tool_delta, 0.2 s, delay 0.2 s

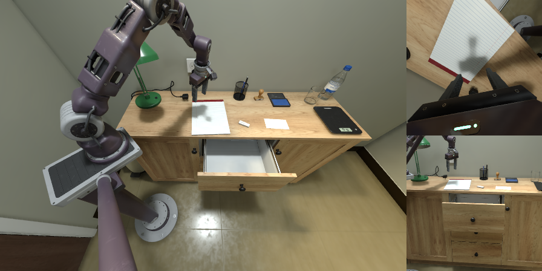R -21 444 622, -9 98 16, -63 7 -77, 66. Camera 1380, 0 79 62, 100 0 0

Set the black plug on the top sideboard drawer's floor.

R452471535499496465500
